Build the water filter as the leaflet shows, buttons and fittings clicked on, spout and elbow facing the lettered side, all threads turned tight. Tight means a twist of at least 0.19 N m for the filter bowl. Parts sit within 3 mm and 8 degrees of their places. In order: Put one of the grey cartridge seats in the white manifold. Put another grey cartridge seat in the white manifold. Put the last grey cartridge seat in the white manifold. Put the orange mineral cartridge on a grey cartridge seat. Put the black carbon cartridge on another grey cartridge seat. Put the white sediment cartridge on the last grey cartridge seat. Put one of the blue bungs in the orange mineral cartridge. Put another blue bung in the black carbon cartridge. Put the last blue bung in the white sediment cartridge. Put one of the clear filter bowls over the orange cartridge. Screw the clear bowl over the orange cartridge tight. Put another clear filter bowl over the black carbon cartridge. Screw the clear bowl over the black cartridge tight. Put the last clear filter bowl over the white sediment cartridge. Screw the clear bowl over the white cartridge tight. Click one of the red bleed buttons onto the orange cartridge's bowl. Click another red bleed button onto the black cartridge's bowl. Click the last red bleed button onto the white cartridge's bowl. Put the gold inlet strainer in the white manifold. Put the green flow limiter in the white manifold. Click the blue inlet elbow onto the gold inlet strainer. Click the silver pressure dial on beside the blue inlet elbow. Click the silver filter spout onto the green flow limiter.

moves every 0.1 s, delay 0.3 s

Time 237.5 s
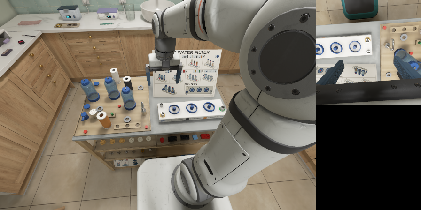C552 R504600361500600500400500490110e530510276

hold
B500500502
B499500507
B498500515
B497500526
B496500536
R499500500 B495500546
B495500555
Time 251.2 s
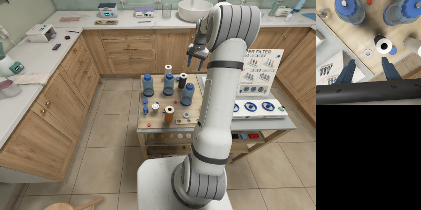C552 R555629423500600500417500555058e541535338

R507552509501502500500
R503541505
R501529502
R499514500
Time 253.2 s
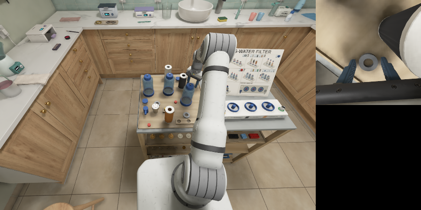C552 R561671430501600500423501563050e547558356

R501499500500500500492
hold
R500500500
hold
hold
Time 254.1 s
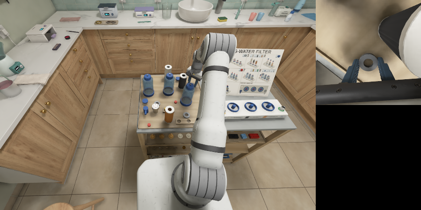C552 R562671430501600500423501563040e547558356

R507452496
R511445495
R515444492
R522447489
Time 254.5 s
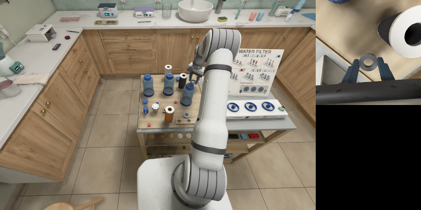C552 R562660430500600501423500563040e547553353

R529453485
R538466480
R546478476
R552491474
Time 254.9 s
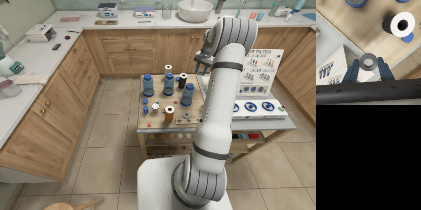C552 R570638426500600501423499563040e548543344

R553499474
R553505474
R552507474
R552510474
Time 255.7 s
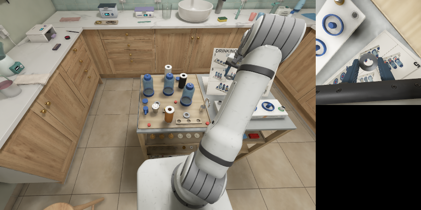C552 R609634406499600500423499563040e565538332

R551516475
R551517474
R551517474
R550516474
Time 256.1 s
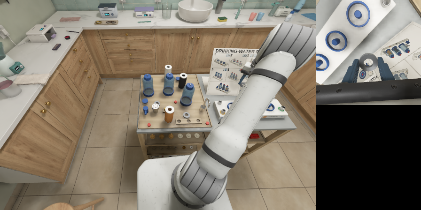C552 R630640395499600500423499563040e576541330

R550516475
R549516476
R546515477
R536512482
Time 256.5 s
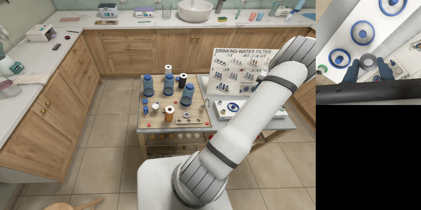C552 R650647385499600500423499563040e587548327

R524509488
R511505494
R504502498
R500500500
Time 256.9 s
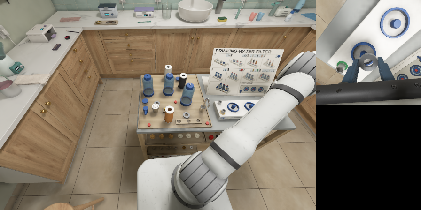C552 R667653376499600500423499563040e598557325

hold
hold
R498504498
R496509496
R496512496
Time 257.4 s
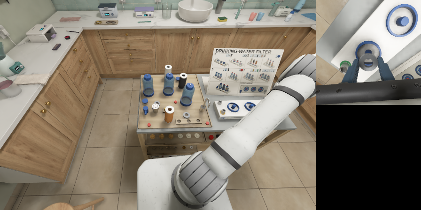C552 R669654375500600500423500563040e600559324

R498511498
R500511499
R500509500
R501505499
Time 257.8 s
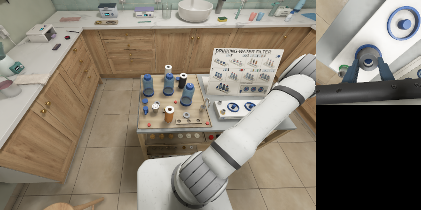C552 R668657374500600500423500563040e600558324

hold
hold
R500500500
hold
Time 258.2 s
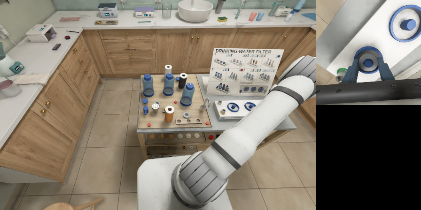C552 R668660374500600500423500563040e601560324

R500500500500500500510
hold
hold
hold
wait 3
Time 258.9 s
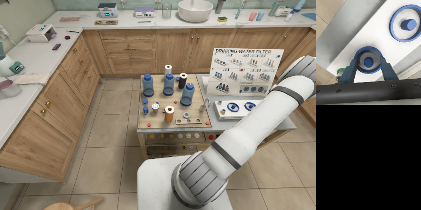C552 R668660374500600500423500563050e601560324

hold
R500488500
R497477499500499499508
R482469498500498499500
R464472497500496500500
R451476497500494500500
R445480496500493500500
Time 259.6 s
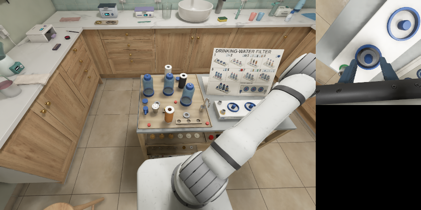C552 R667655374501600500422500563054e599558324

R442482495500493501500
R442483495499493501500
R442483496499493501500
R442483496500493500500
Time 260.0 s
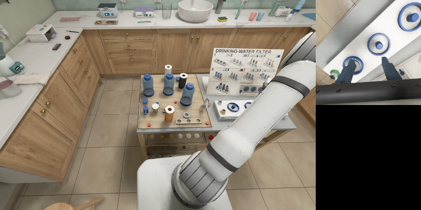C552 R647645373501600501417500556058e587542320

R442483496500493501500
R442484495500493501500
R442485496500493501500
R441487496500492500500
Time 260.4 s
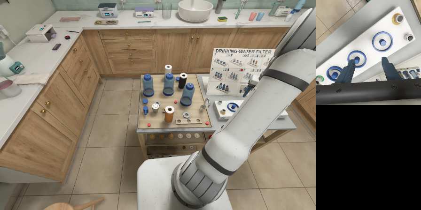C552 R624639371501600501412501548058e572529315

R441489495499492500500
R441492495499493501500
R440494496500494501500
R440496496500493501500
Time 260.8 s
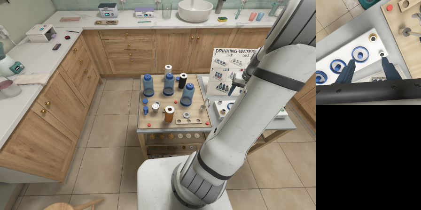C552 R600633369501600501408501538058e558521308

R440499496500493501500
R440503496500493501500
R442511496500493501500
R447522496500493501500
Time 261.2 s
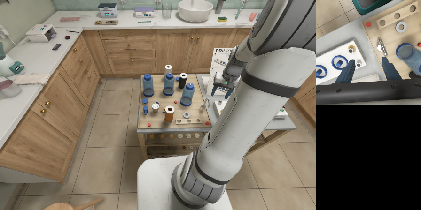C552 R576631368501600500404501529058e546516301

R458536497499495501500
R468548499499497501500
R477553500500498501500
R483552499501498500500
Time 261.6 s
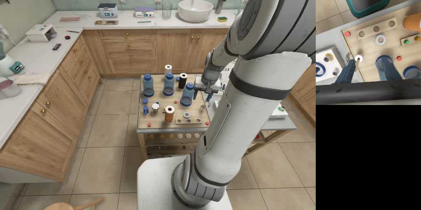C552 R556635366501600501402501521058e538514299

R489542499
R494530499500499500500
R498515500
R500505500
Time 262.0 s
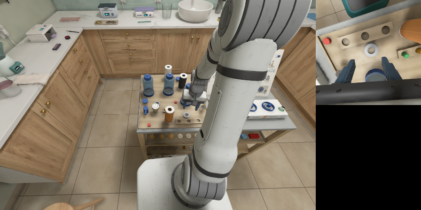C552 R544657365501600500401501516058e537519313

hold
hold
hold
R498508499
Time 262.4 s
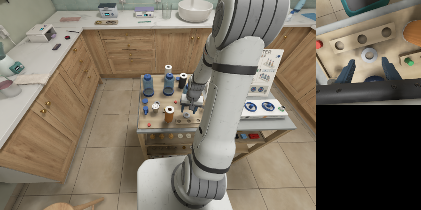C552 R544663365500600500401500516058e537523320

R497516497
R497520497
R499518499
R500511499
hold
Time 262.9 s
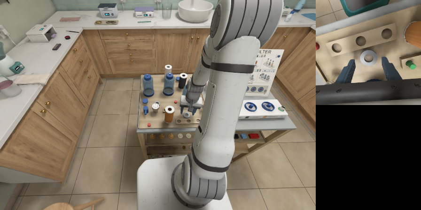C552 R543667365500600500401500516058e537524323

hold
R500500500500500500475
R500500500
hold
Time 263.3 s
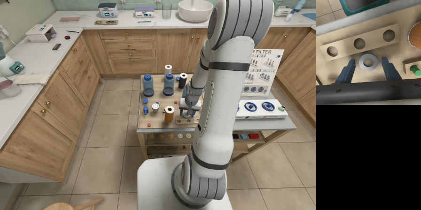C552 R543671365500600500401500516058e538527327

hold
hold
hold
hold
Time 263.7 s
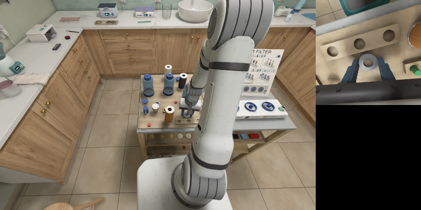C552 R543671365500600500401500516042e538527327

R500500500500500500490
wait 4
R500490500
R501478500
R503464500
R507456500
R513450501500500501500
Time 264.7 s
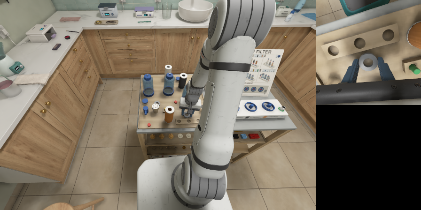C552 R543669365500600500401500516041e538526326

R518449501
R522449502
R526451503
R535460504
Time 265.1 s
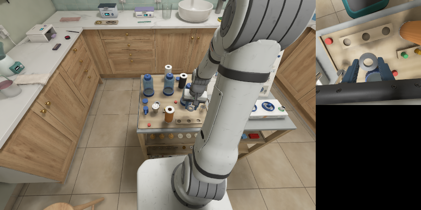C552 R546650365500600501401500516041e537519311

R544471504
R551486505
R554497506
R555506506
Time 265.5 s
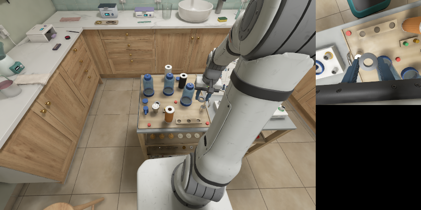C552 R559632366499600500401499516041e538514298

R556511506
R555515505
R554517505
R554518506
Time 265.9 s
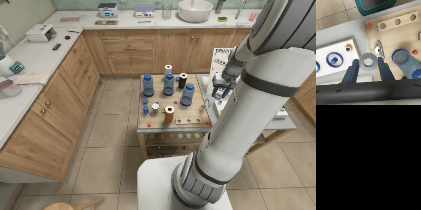C552 R577631368499600500401499516041e545516301

R554518506
R554518506
R553517505
R553517505
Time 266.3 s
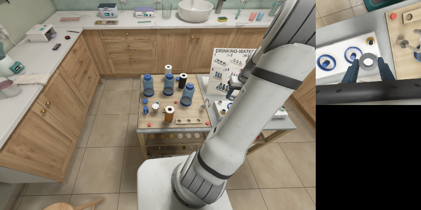C552 R599637370499600500401499516041e557521309

R553517505
R551517505
R547516505
R533516503
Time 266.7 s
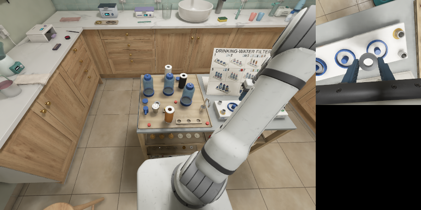C552 R623644372499600500401499516041e571530316

R519516502
R507510501
hold
R499500500
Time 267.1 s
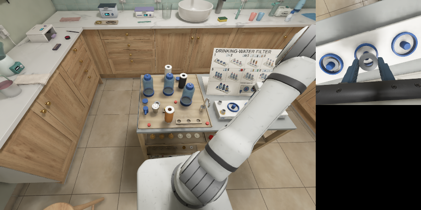C552 R640651373499600500401499516041e583539321

R499500500
hold
hold
hold
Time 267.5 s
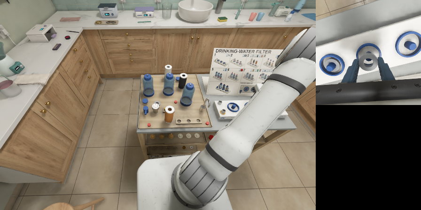C552 R641653373500600500401500516041e585541322

R499506500
R499512500
R500514500
R501511501
R500510500
R500510500
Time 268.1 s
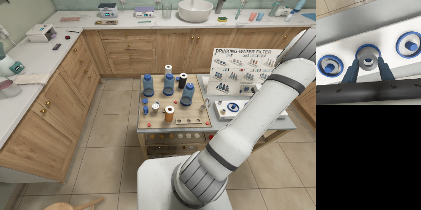C552 R641654373500600500401500516041e585542322

R500507500
hold
hold
hold
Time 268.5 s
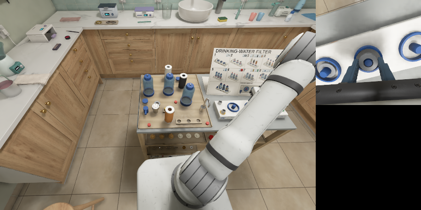C552 R641660374500600500401500516041e586544324

R500499500500500500510
R500499500500500500509
hold
hold
hold
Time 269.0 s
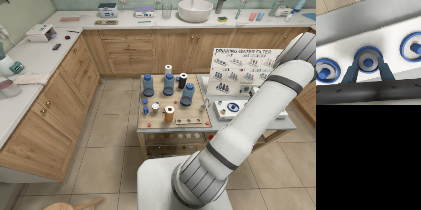C552 R641660374500600500401500516041e587545324

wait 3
R500490499
R497479500500500500508
R485470501
R469470502
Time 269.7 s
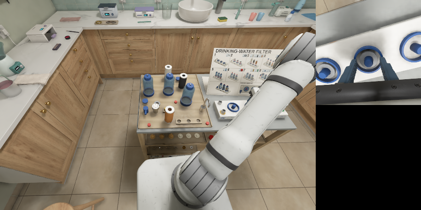C552 R641660374500600500401500516050e587545324

R456473504
R449478505
R447481505
R446481505
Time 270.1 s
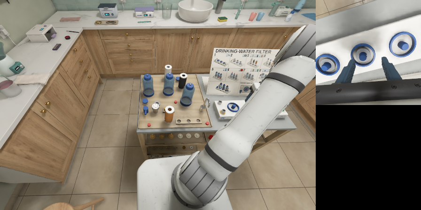C552 R635650374500600500401500516058e580538321

R446480504
R446481504
R446481505
R446481505
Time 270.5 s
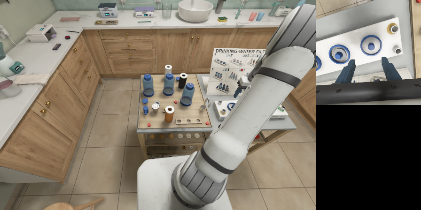C552 R617643376500600500401500516058e567528317

R446481505
R446483504
R445485505
R444487505
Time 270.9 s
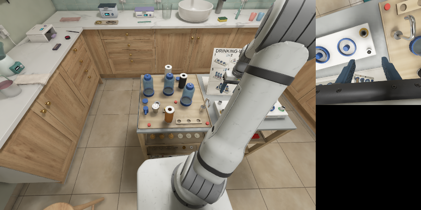C552 R592634378500600500401500516058e554522312

R444490505
R444493505
R444496506
R443499505
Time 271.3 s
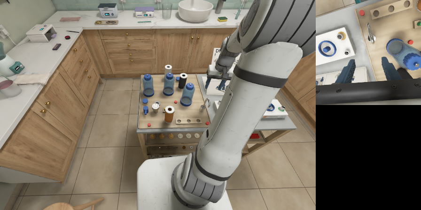C552 R570628381500600500401500516058e544518307

R443505505
R445511505
R447519506
R450525506
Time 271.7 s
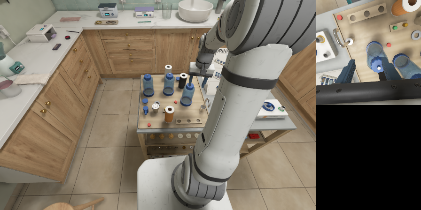C552 R550626383500600500401500516058e536516306

R454533505
R457538504
R460542504
R462543504
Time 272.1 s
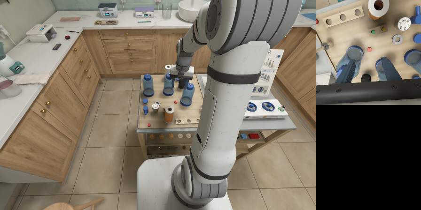C552 R526633385500600500401500516058e529518310

R465542503
R467538503
R475530503
R483521502
